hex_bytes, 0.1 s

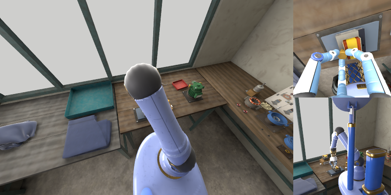R -23 672 415, 1 100 0, 87 0 -49, 19, tips 0 -16 146, 16 9 146, -15 8 146. Base. Camera 755, 0 79 61, 100 0 0

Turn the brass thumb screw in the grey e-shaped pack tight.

8008008007F47F5AADF8E8007CD81D82F8228277C682482B800800800
